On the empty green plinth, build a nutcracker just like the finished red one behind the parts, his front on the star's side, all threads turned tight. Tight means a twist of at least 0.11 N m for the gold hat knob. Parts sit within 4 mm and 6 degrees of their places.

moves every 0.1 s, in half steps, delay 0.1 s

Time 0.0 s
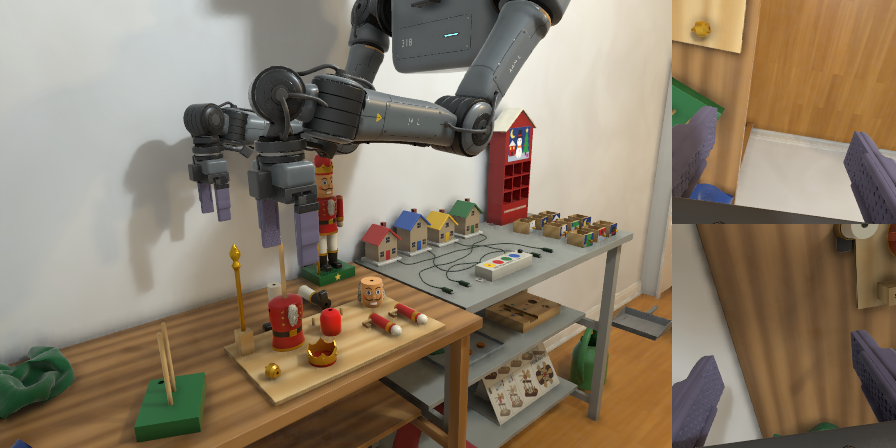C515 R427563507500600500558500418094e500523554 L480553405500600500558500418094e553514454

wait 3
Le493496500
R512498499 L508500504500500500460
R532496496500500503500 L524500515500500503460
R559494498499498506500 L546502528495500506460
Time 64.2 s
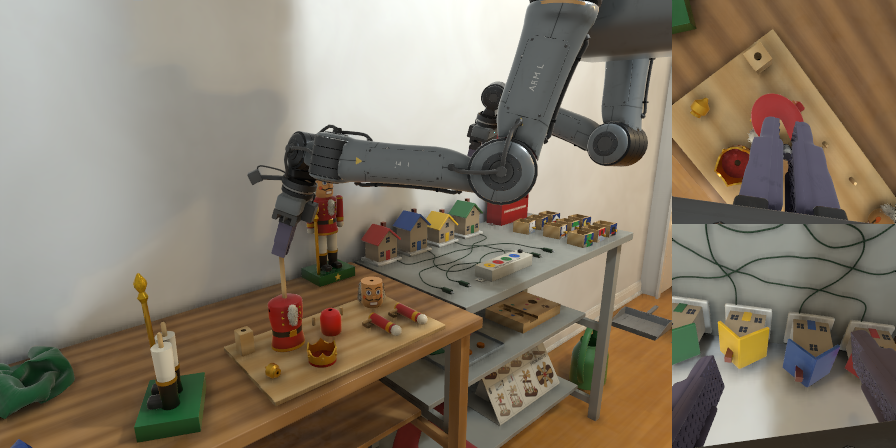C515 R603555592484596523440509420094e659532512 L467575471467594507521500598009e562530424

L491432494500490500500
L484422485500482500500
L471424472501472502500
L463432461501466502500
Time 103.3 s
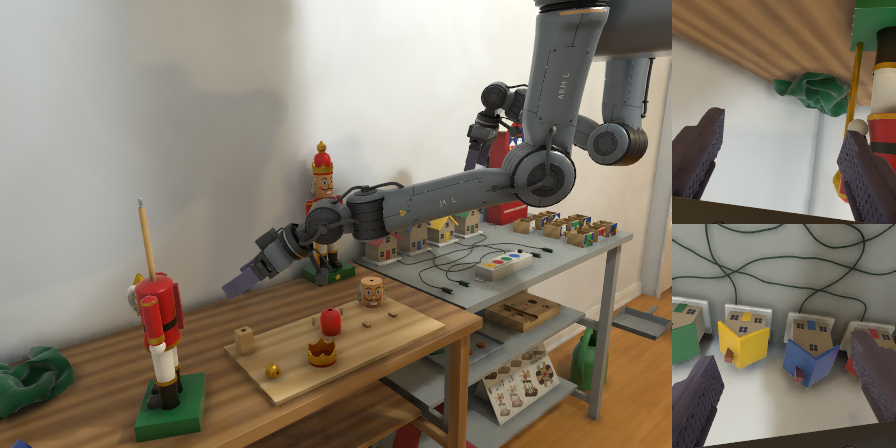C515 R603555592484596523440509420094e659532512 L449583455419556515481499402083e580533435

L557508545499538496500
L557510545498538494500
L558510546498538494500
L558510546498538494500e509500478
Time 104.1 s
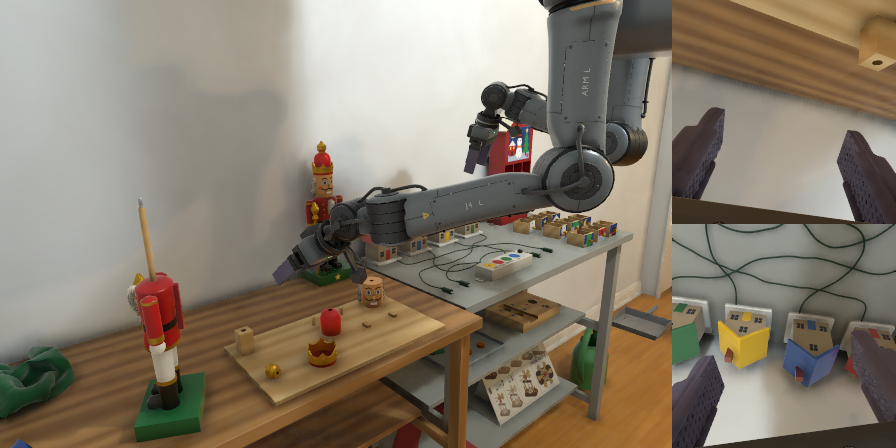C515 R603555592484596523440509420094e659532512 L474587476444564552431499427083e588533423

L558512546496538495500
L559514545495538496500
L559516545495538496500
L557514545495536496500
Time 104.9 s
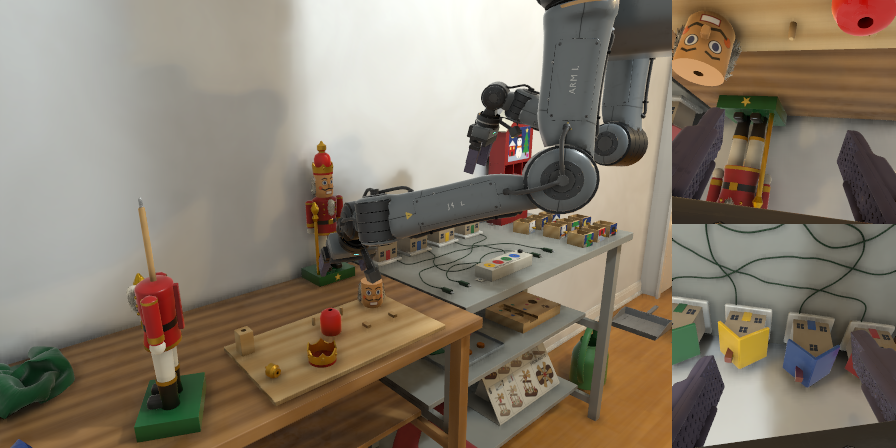C515 R603555592484596523440509420094e659532512 L500594496483571568403500476083e581532418

L553522543494538499500
L551526544494538499500
L547530545493538500500
L538532544493534500500
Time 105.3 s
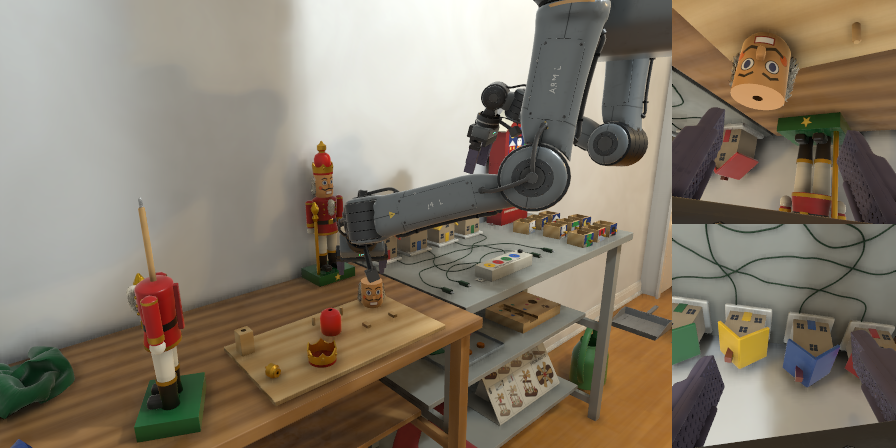C515 R603555592484596523440509420094e659532512 L511599506503575567400500505083e573532421

L527530535494524499500
L514526525497512500500
L507516512500504500500
L504504505500502500500
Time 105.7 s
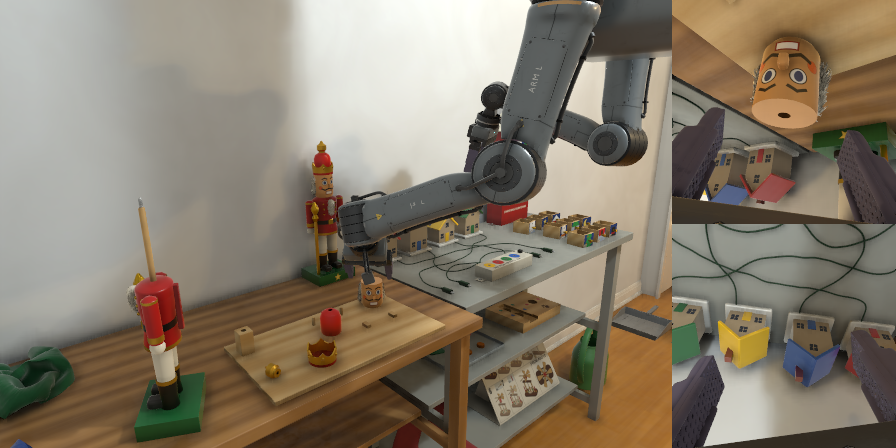C515 R603555592484596523440509420094e659532512 L516605513513577563402500520083e565531426

hold
hold
L500514510500494500500
L502526519500490500460
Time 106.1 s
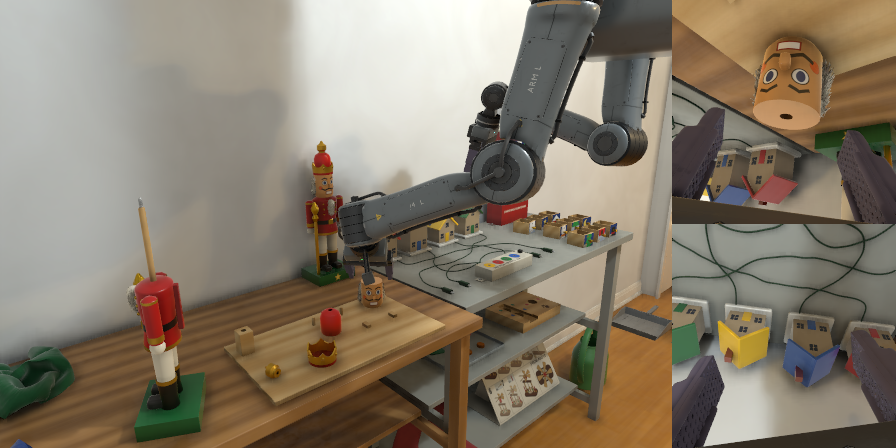C515 R603555592484596523440509420094e659532512 L516606513513577563402500520083e565531427

L504528522500488500460e516504521
L502522519500490500460
L501514512
L500504503501498502460
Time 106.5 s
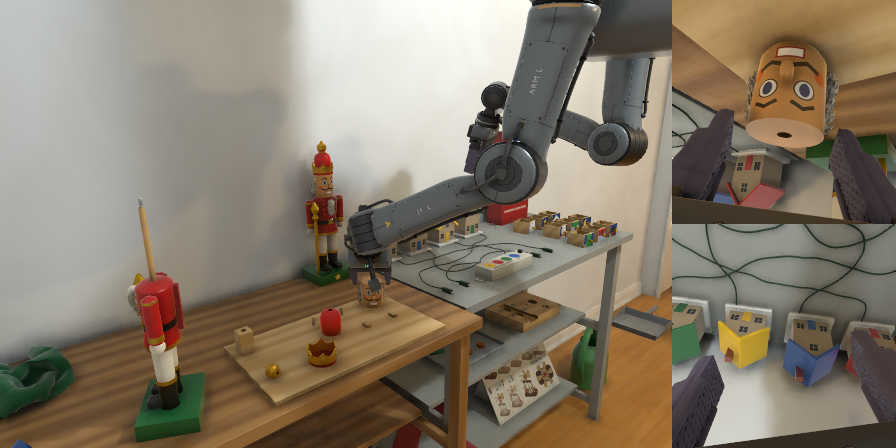C515 R603555592484596523440509420094e659532512 L517611517509577564401500513064e568531430

L500500500501500502460
L503502500500500500490
L501500502499500498490
L500500500499500498490
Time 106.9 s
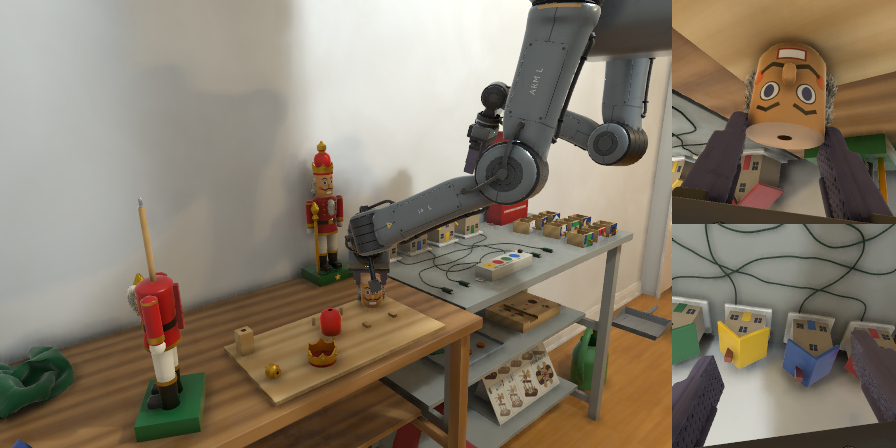C515 R603555592484596523440509420094e659532512 L517611518508576564401499512052e568531431

hold
hold
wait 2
L502478499
L499452498500498500500
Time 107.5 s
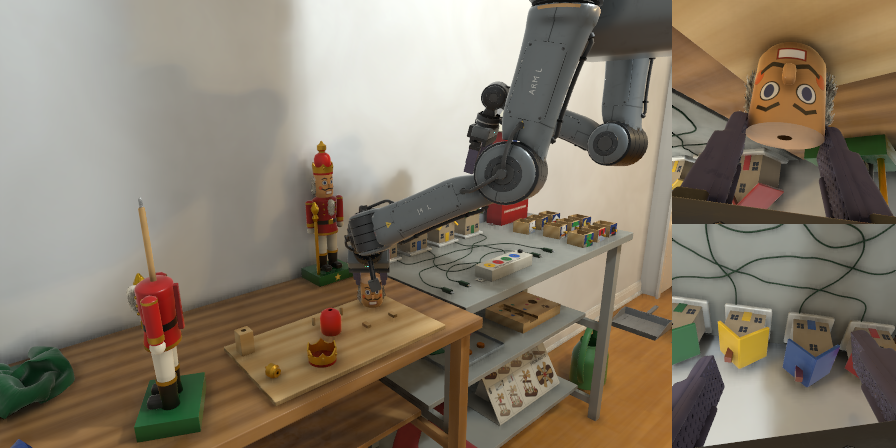C515 R603555592484596523440509420094e659532512 L517611518508577564401500512052e568531431

L491434494500490500500
L486426491500480500500
L479426486500470500500e550508487
L473428481503464500500e554506492
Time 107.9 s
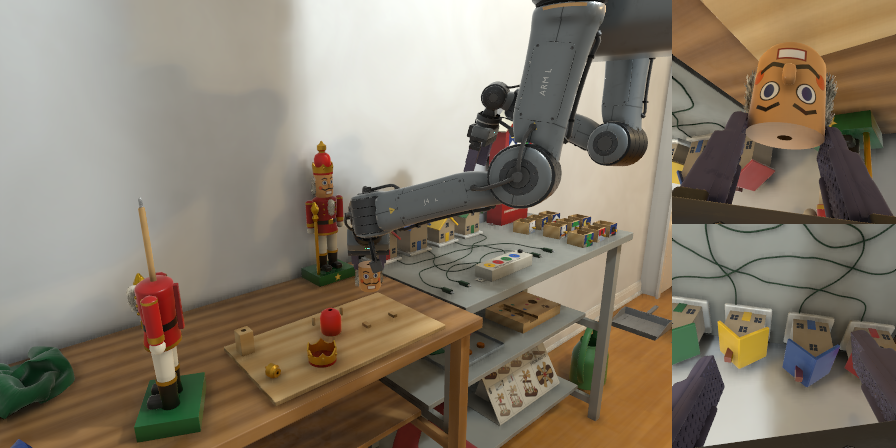C515 R603555592484596523440509420094e659532512 L515598516503577564400500504052e573532427

L470432477503462500500
L465434474500462500500
L464436472500462500500
L463438471500462500500
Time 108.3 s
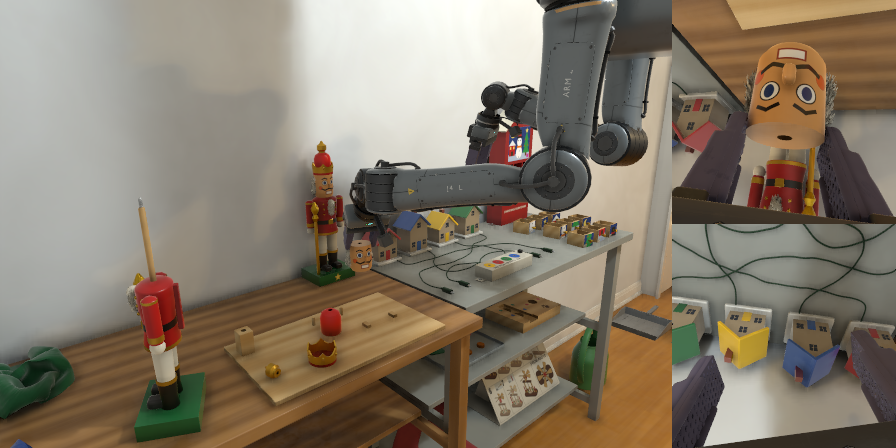C515 R603555592484596523440509420094e659532512 L509583511485577563403500476052e584533425

L461440469500464500500
L459440466501464502500
L458442464501462502500e522500506
L458444461500462500500e516500505
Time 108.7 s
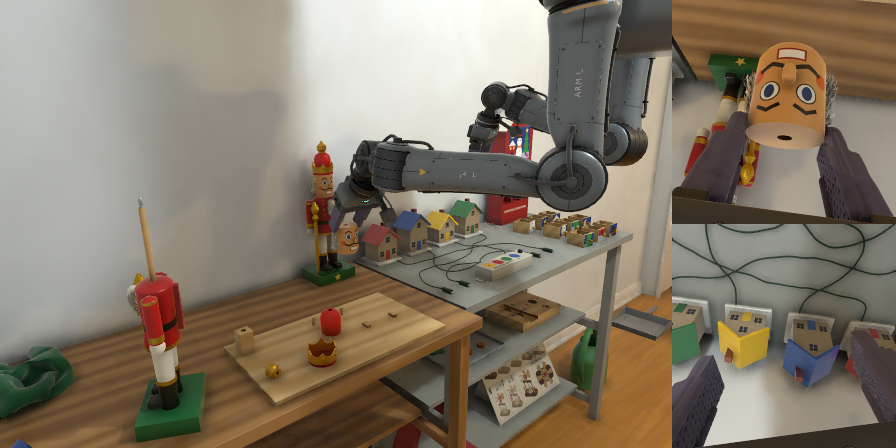C515 R603555592484596523440509420094e659532512 L500569504468576556413500450052e589533426

L457446463500462500500e504500499
L455446461498462501500e493500488
L456448458498462501500
L455448457500462500500
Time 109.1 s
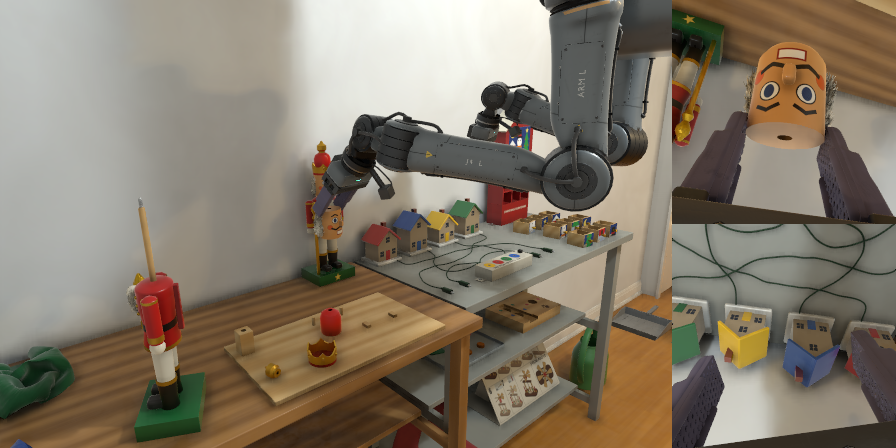C515 R603555592484596523440509420094e659532512 L491557495453576544432500427052e591533426

L453450455501462502500
L453452455500462503500
L454452452498462501500
L452454453500462500500
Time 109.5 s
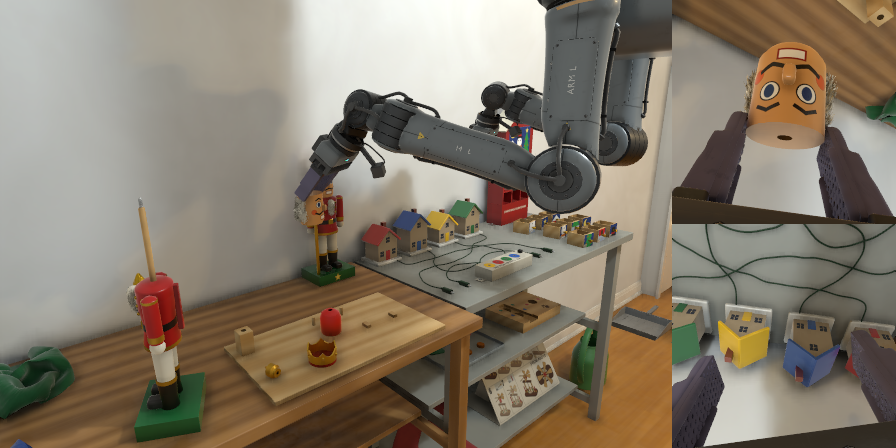C515 R603555592484596523440509420094e659532512 L481546486442576528455499411052e580532416

L452454453500462500500
L453456451500464500500
L451458449500464500500
L453460451500462500500
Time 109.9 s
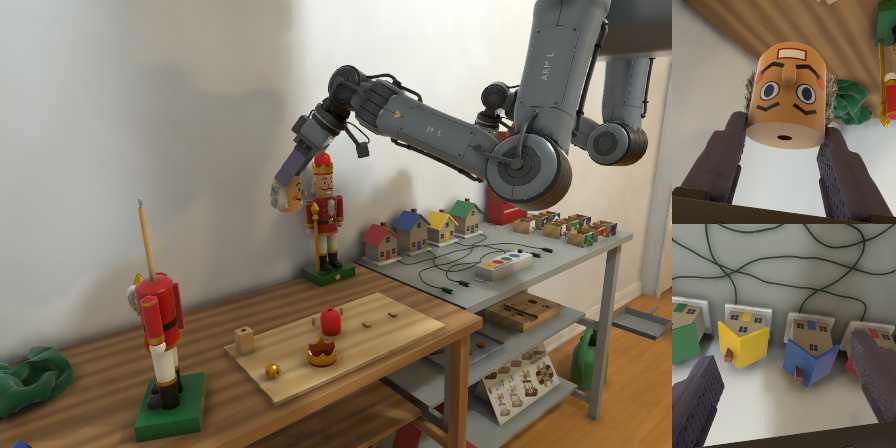C515 R603555592484596523440509420094e659532512 L470536475436576511482499402052e563527407

L451460449498462501500
L451460449498462501500
L454462449500462500500
L453464448500462500500
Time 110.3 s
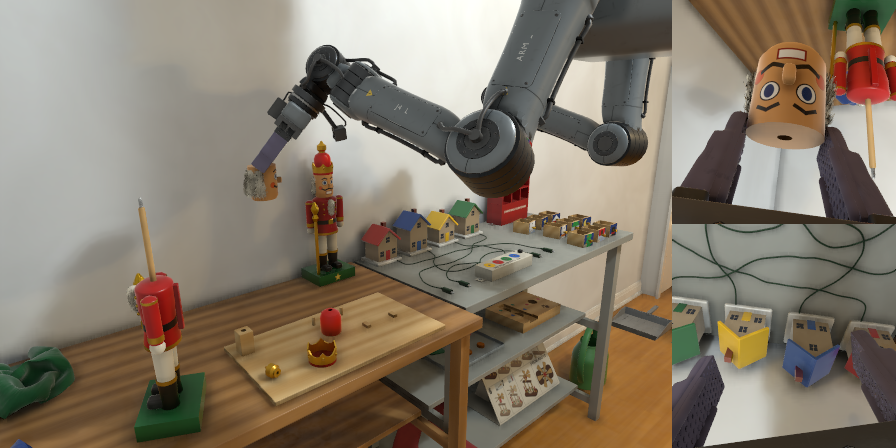C515 R603555592484596523440509420094e659532512 L460528464435576492511499401052e547519402

L453466448500462500500
L451466449500462500500
L453468448500462500500
L452470446500464500500
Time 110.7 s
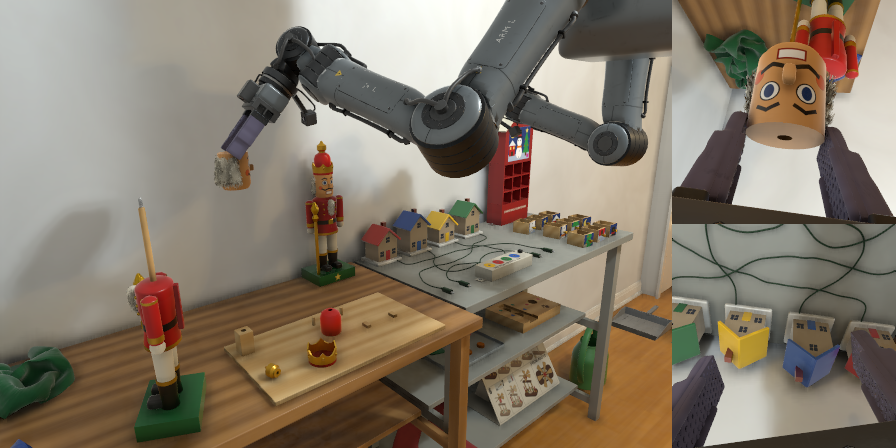C515 R603555592484596523440509420094e659532512 L450520452441576474540499408052e536511402

L452472446500464500500
L453472448498462501500
L452474446498462501500
L450478445500462500500
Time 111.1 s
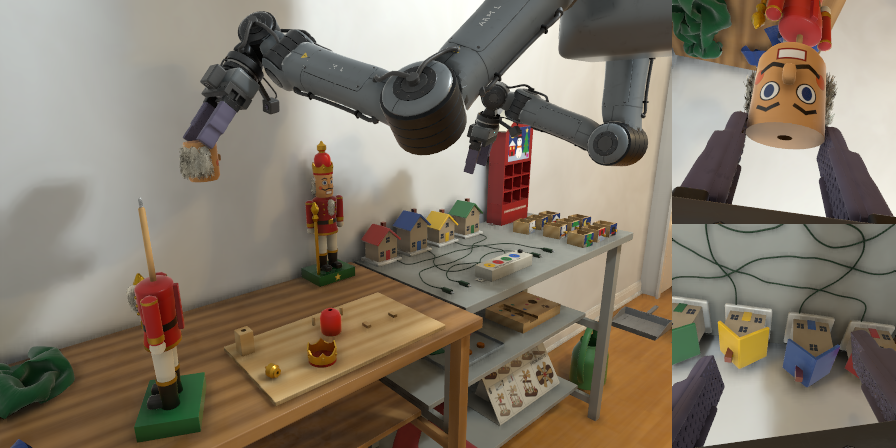C515 R603555592484596523440509420094e659532512 L439514440451576458564499423052e526503404

L452484446500464500500
L453488448500464500500
L453498448500464500500
L457508453500466500500
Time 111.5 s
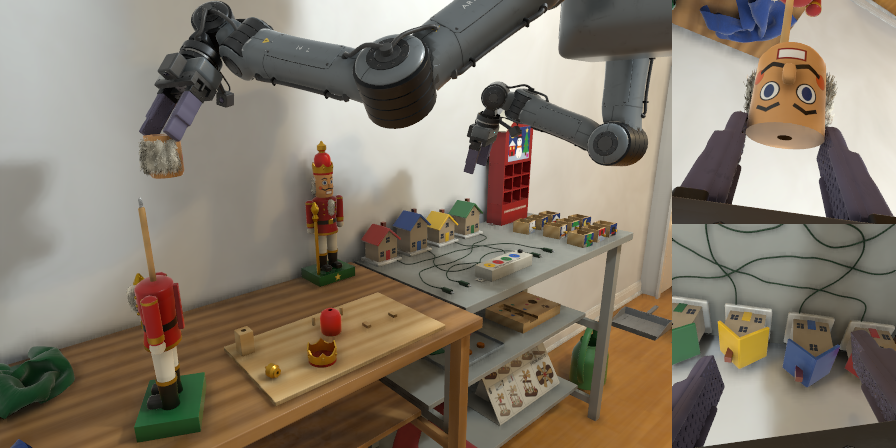C515 R603555592484596523440509420094e659532512 L428510428465576445583499445052e518494408

L470522467498476501500
L484530485498488501500
L495522496500496500500
L498506501
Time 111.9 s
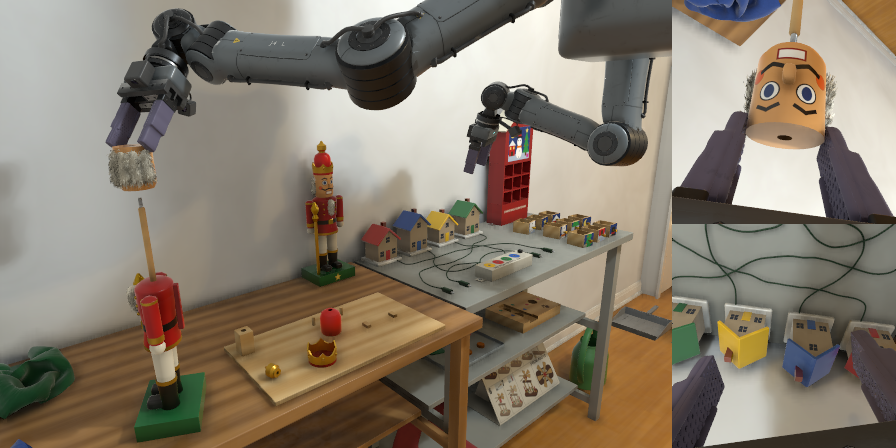C515 R603555592484596523440509420094e659532512 L422515420476576439592498462052e513489413

L500500500
hold
hold
hold
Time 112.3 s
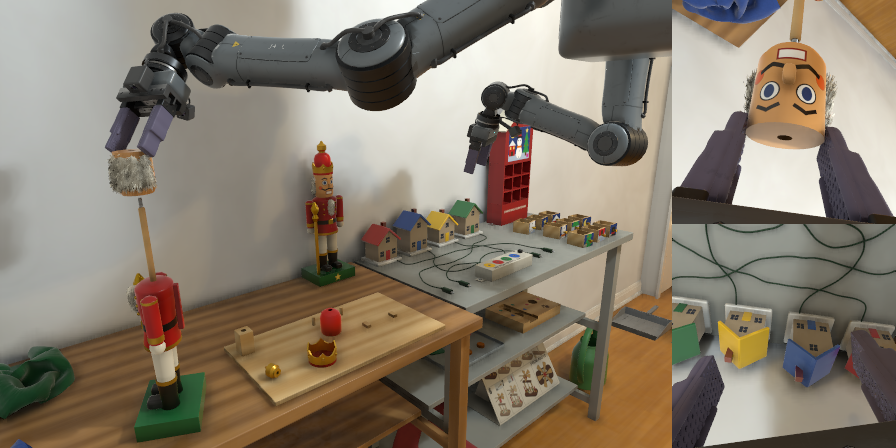C515 R603555592484596523440509420094e659532512 L421515420476576439593498462052e513490414

L500504503
L500508503
L500514503
L500516500
L500518500498500501500
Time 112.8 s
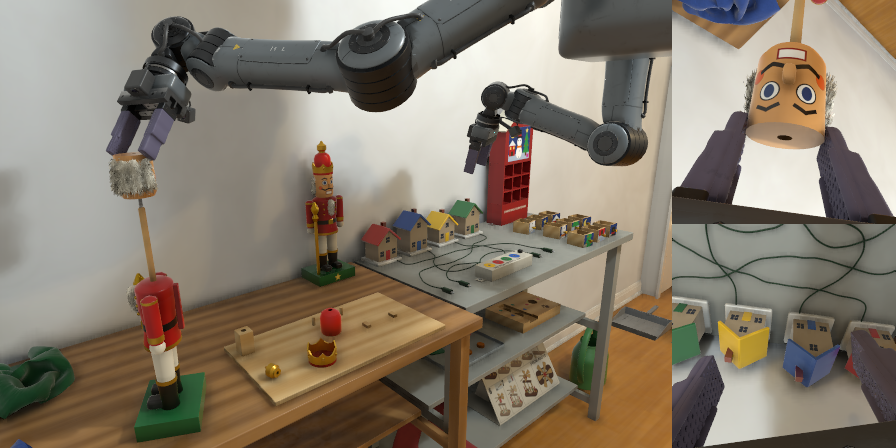C515 R603555592484596523440509420094e659532512 L421517421476576439593498462052e514490414

L500516500
hold
L500502500
hold
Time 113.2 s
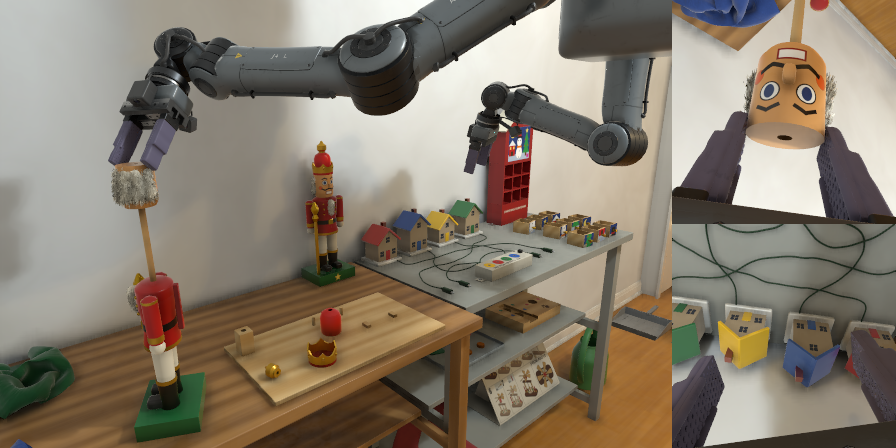C515 R603555592484596523440509420094e659532512 L421520421476575439593499462052e514491414

hold
L500520500
L500540500
L500556500
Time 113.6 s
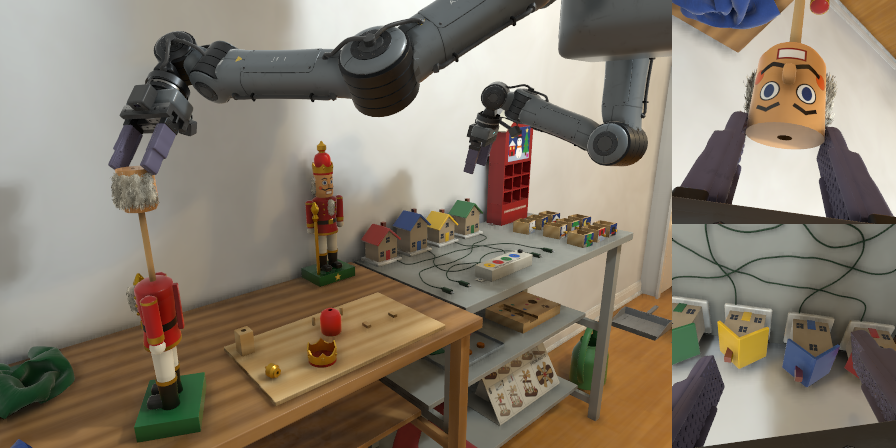C515 R603555592484596523440509420094e659532512 L421523421476575439593499462052e514492415

L500564500
L500568500
L500568500
L501566502
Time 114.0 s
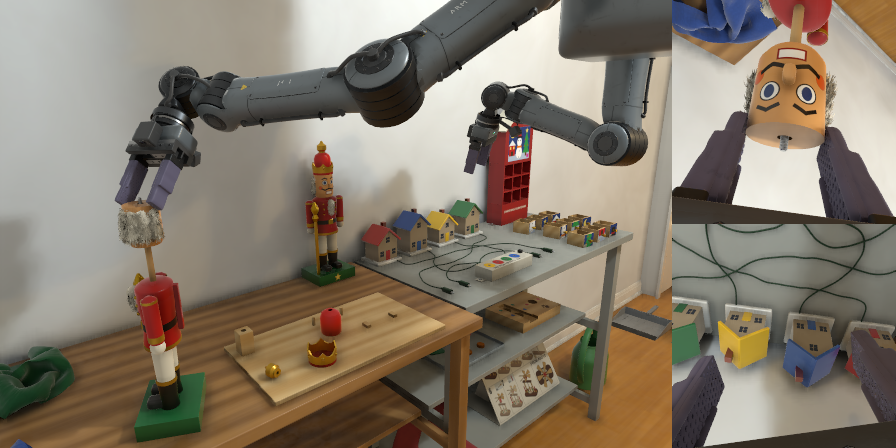C515 R603555592484596523440509420094e659532512 L421538421476575439593498462052e516495417

L501564502
L500552500
L500536500500500500521
L498518501
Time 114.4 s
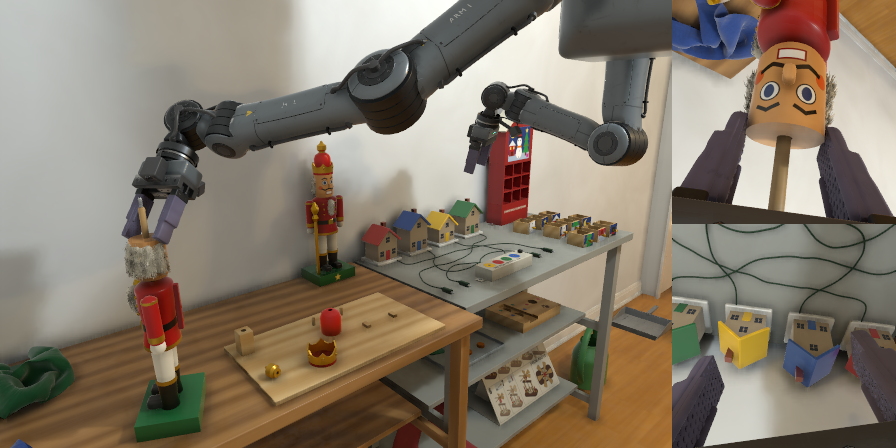C515 R603555592484596523440509420094e659532512 L422550421476575439593498462052e518498422

hold
hold
hold
hold
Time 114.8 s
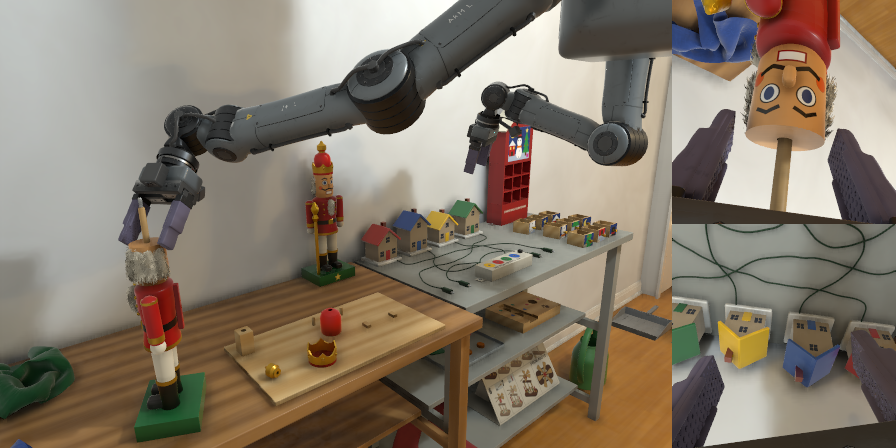C515 R603555592484596523440509420094e659532512 L421552421476575439593498462073e518498423

hold
hold
L500500500511506494500
L500500500522510486500
L499500498527514482500
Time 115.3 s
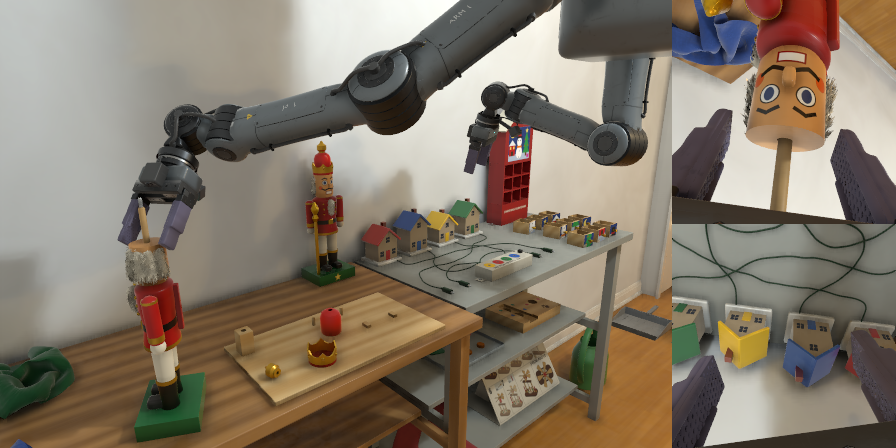C515 R603555593484596523440509420094e659532512 L421552421476578442592498461073e518499423

L500500503528516484500
L501500502530516483500
L501498502530516483500
L500496503530516483500
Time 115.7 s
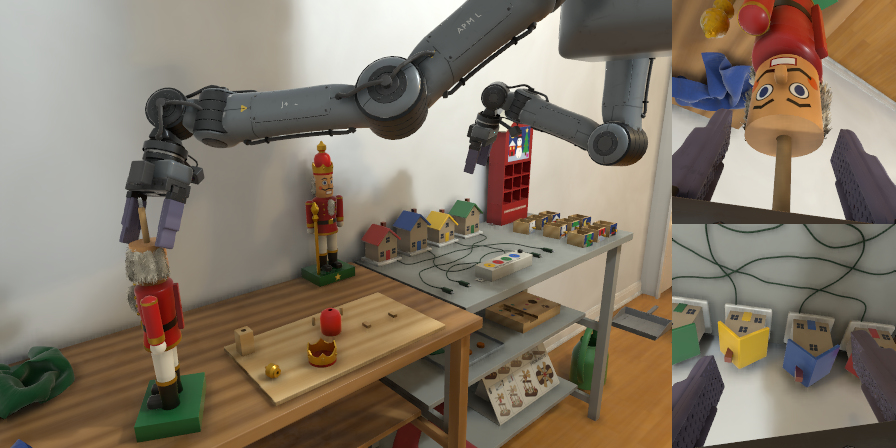C515 R603555592484596523440509420094e659532512 L422552421482591462586496450073e520501423

L501498502528516481500
L501498502528516481500
L501496502528514484500
L501496502525512486500
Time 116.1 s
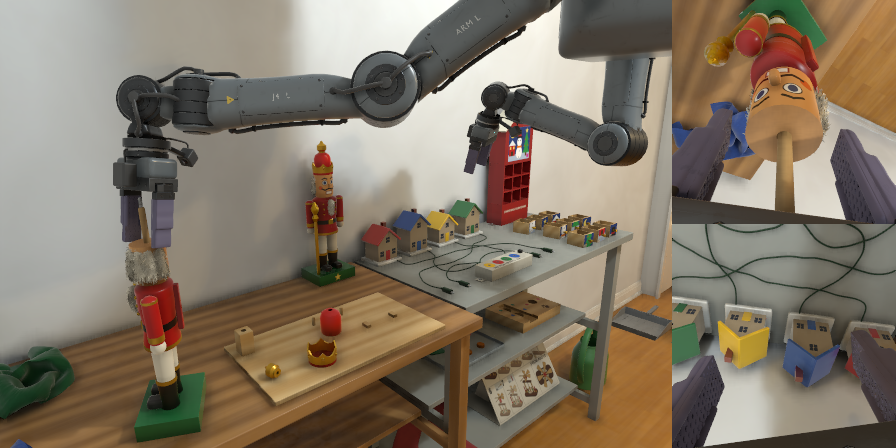C515 R603555592484596523440509420094e659532512 L422551421492599485579497439073e516497426

L501496502520510487500
L501496502511506492500
L500498500503502498500
hold
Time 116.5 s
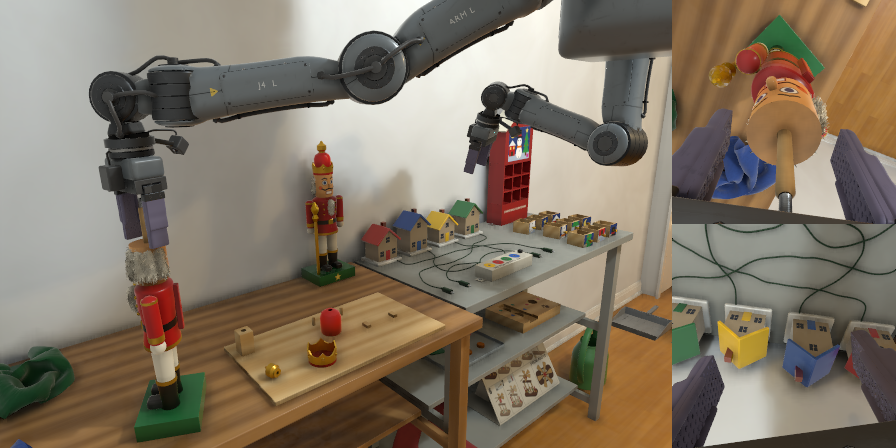C515 R603555592484596523440509420094e659532512 L422550422500600500574500433073e512490426

hold
L500510497498500501492
L502518499498500501477
L503514500
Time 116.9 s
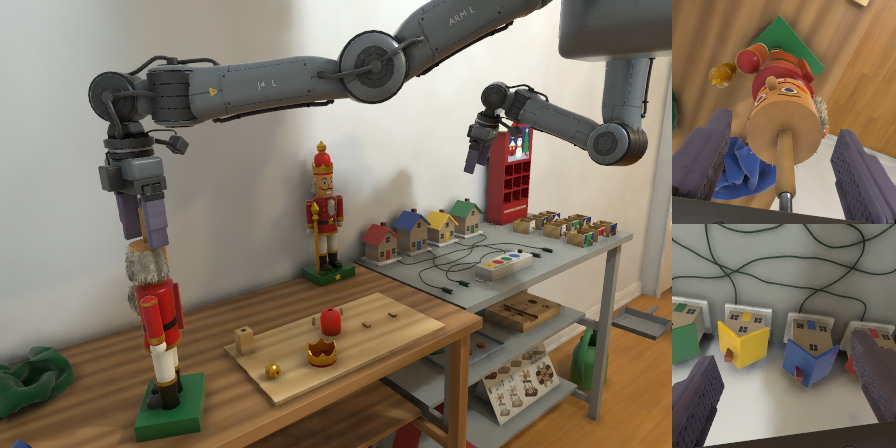C515 R603555592484596523440509420094e659532512 L422551422500600500574500432073e512490426

hold
hold
hold
hold
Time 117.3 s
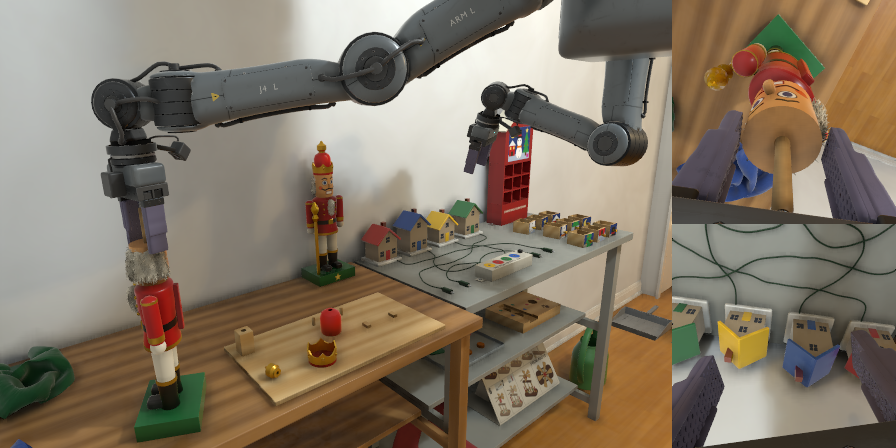C515 R603555592484596523440509420094e659532512 L422553422500600500574500432055e512490426

L498500501500498500492
L498500501500484500500
L500500500500466500500
L500500500500452500504
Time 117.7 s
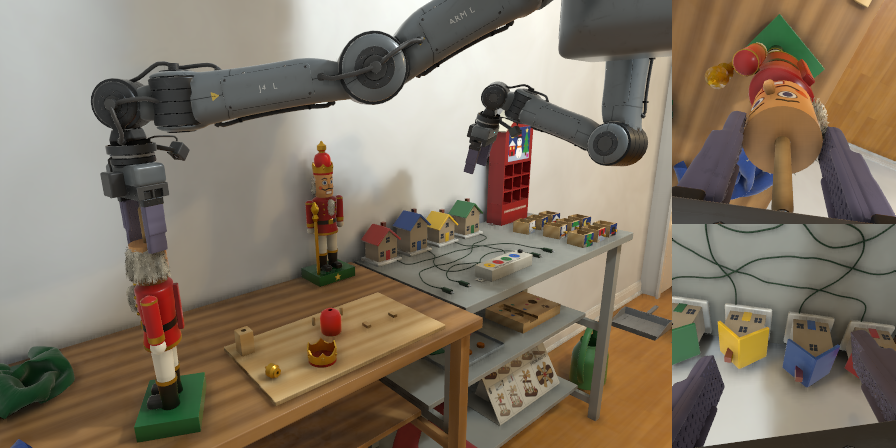C515 R603555592484596523440509420094e659532512 L422553422500600499577500436055e512490426

L500500500500442500500
L500500500498432501500
L498500501500426503500
L498500501501422502500e496492508
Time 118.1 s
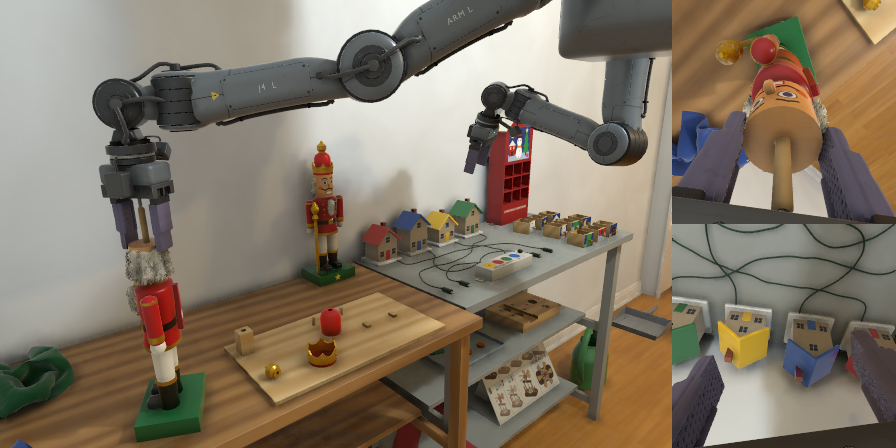C515 R603555592484596523440509420094e659532512 L422553422500600499597500475055e512489428

L500500500500418500500
L499500498498416501500
L500500500498416501500
L500500500500420500500
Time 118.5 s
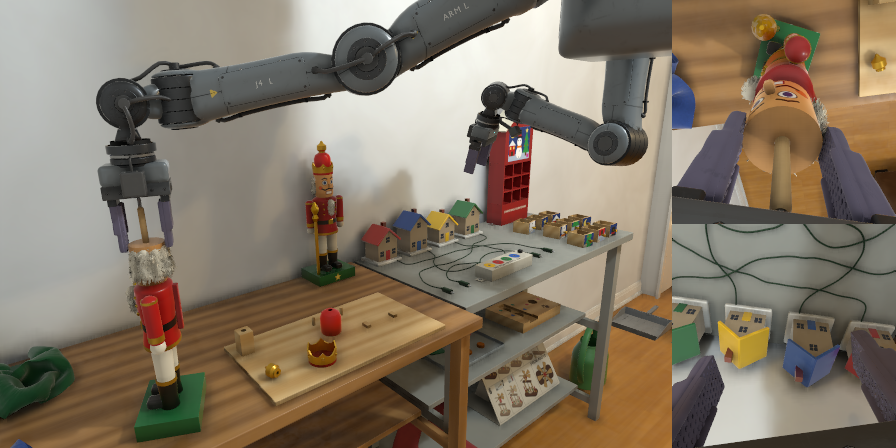C515 R603555592484596523440509420094e659532512 L422553422500600500593500536055e510486430

L499500498500424500500
L499500498498430501500e491480504
L499500498498436501500
L500502500498448501500
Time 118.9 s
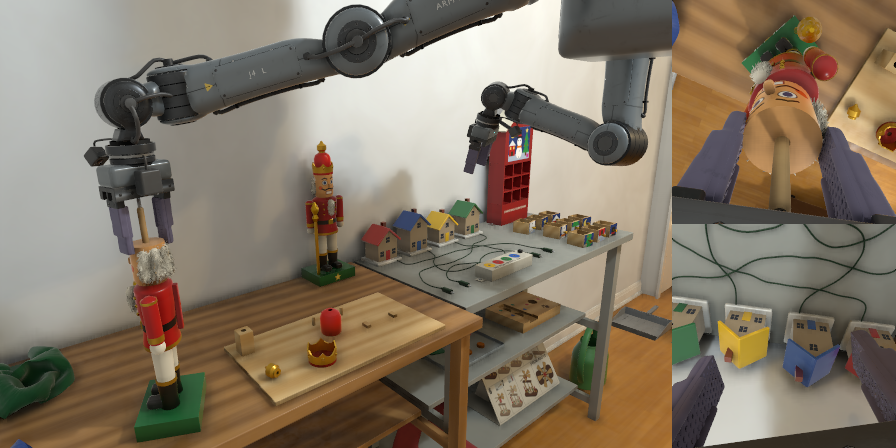C515 R603555592484596523440509420094e659532512 L422553422500600500558500581055e507480432

L499500498498460501500
L502500499500476500500
hold
L499500498
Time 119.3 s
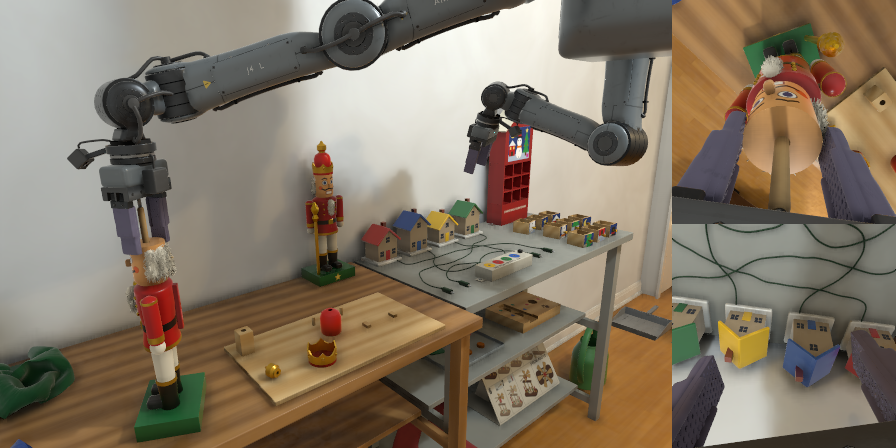C515 R603555592484596523440509420094e659532512 L422553422500600500530500595055e506477432

hold
hold
L502500499498500501519
hold
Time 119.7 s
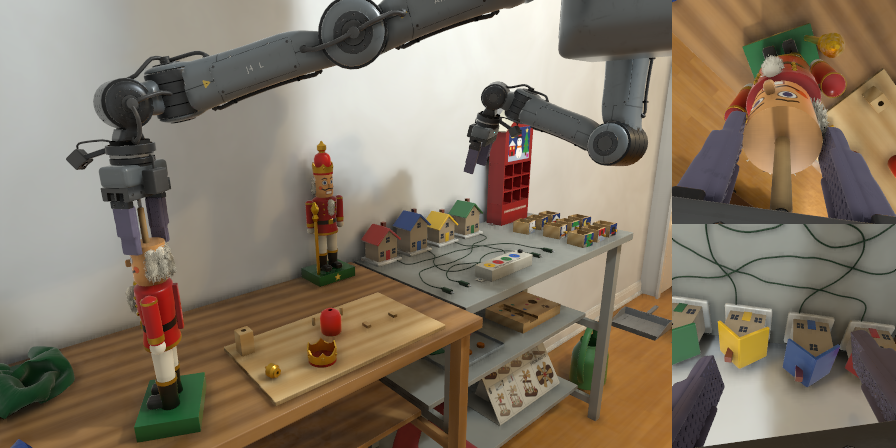C515 R603555592484596523440509420094e659532512 L422553422500600500530500595055e506476432

hold
hold
hold
hold
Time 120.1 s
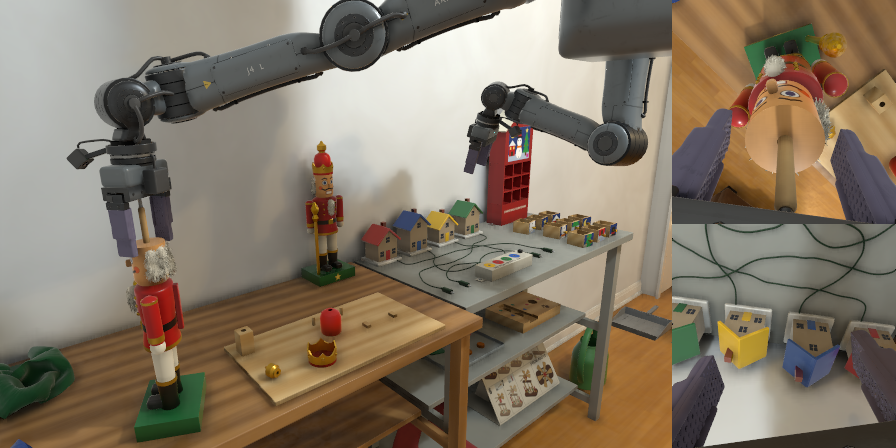C515 R603555592484596523440509420094e659532512 L422553422500600500530501595074e506477432

L498500501
hold
hold
hold
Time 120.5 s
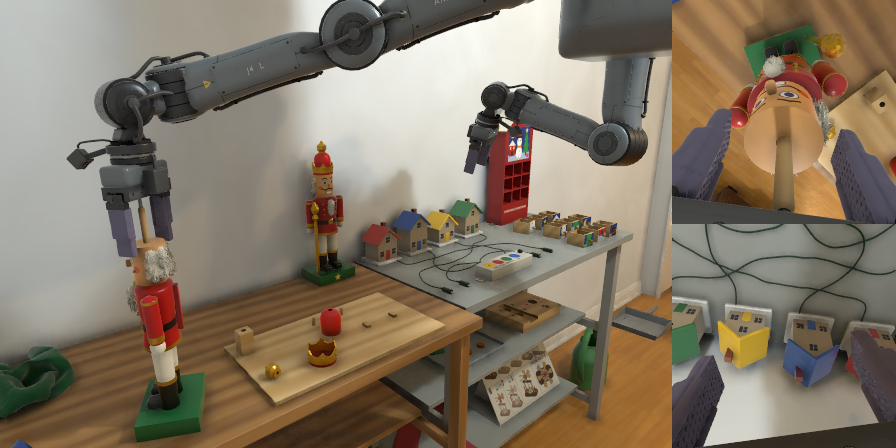C515 R603555592484596523440509420094e659532512 L422553422500600499530501595074e506477432

L503478498
L512460496500502500512
L534470495499508506500
L557490492500516510500
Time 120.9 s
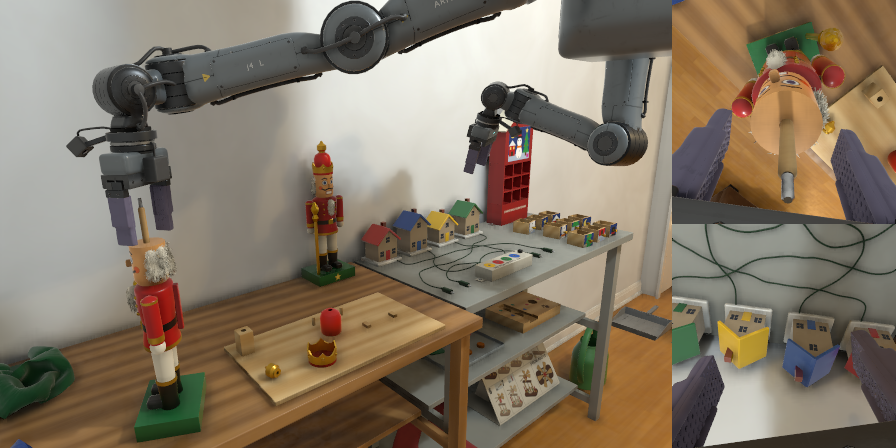C515 R602555592484596523440509420094e659532512 L424547421499600499531501595074e507478433

L572510496501522514500
L574524502500526517500
L581540511498530517500e597614446
L586550518495532516500e615612460
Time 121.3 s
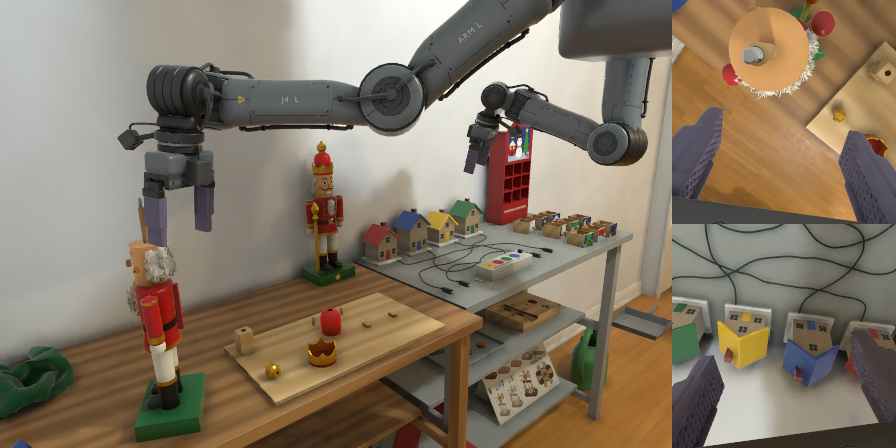C515 R603555592484596523440509420094e659532512 L439550421486599500546506588086e520502429

L588556524491532514500e626600487
L586562530488530511500e627582512
L579566535487530510500e614562524
L573568540484530505500e595544526
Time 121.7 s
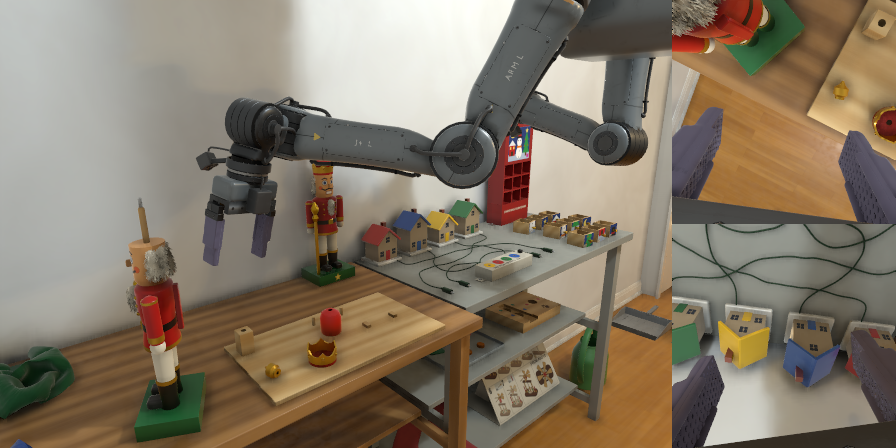C515 R603555592484596523440509420094e659532512 L457563427476597498565518574086e546523425

L568568546482530499500
L561570551481530495500
L555572553480528490500
L550572553479528486500
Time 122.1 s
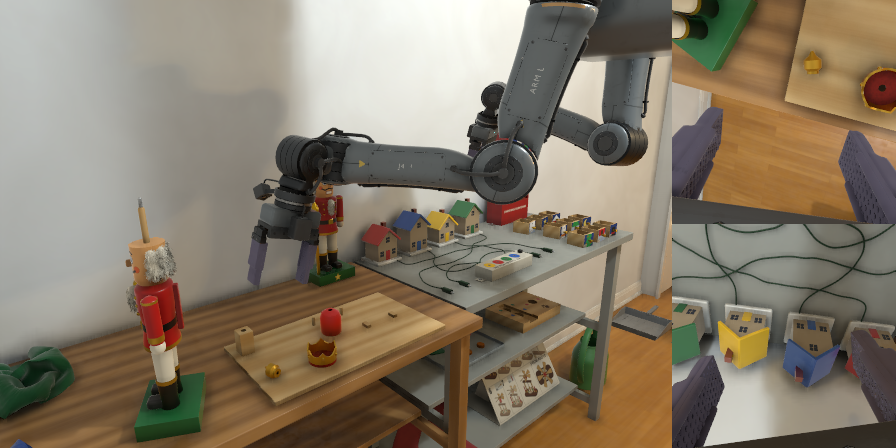C515 R603555592484596523440509420094e659532512 L472578437476597490580526554086e564530429

L544568552480526483500
L537566549481524479500
L531564547483524478500
L525562543483524478500
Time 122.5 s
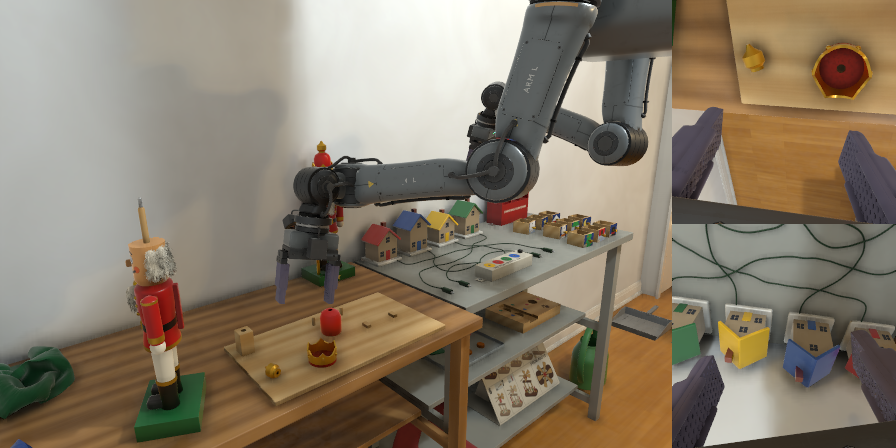C515 R603555592484596523440509420094e659532512 L481593448486597479592520534086e564530430

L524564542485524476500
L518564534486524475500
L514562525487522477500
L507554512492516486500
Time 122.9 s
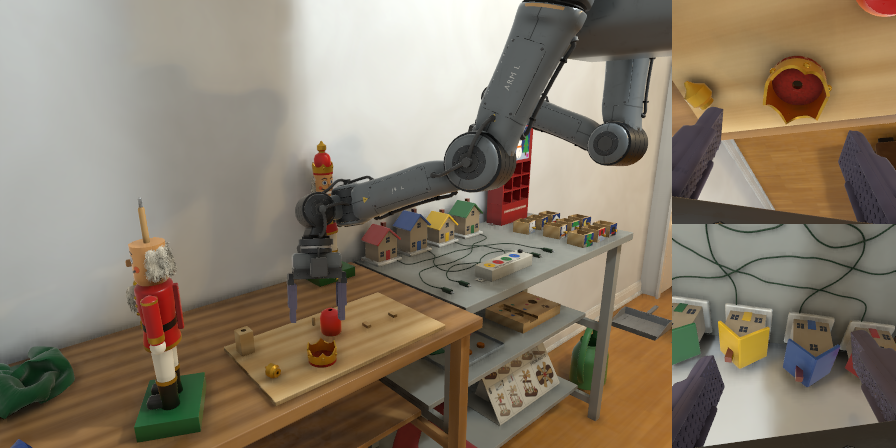C515 R603555592484596523440510420094e659532512 L485607457499595469599506514086e558528440

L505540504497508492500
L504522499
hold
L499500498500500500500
